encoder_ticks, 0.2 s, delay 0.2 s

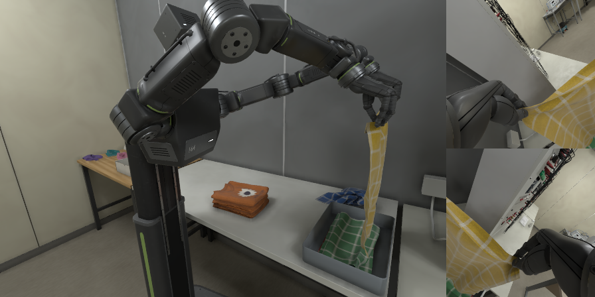R joints 127 0 -120 73 92 -65 85, 614 48 455, 10 3 -99, 98 -20 9, 0, tips 14 35 104, 18 45 106, 2 38 105, -11 39 102, -23 40 92. L joints 107 46 -90 70 88 -64 13, 670 279 474, 9 -2 -100, -97 23 -9, 0, tips 14 -38 103, 18 -44 106, 4 -37 105, -11 -38 102, -23 -40 91. Torso joints 812. Base. Camera 511 -588 547, -45 86 -25, 89 45 -6
3488,2053,688,2883,3090,1305,3012,0,14,35,104,18,45,106,2,38,105,-11,39,102,-23,40,92,3269,2568,1023,2847,3054,1318,2194,0,14,-38,103,18,-44,106,4,-37,105,-11,-38,102,-23,-40,91,812,0,0,2048

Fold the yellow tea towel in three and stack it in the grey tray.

3480,2049,686,2880,3084,1309,3016,0,17,62,88,16,24,96,5,30,100,-11,39,102,-24,40,92,3262,2571,1023,2848,3052,1325,2192,0,17,-63,89,16,-25,97,5,-29,100,-11,-38,102,-23,-40,91,812,0,0,2048
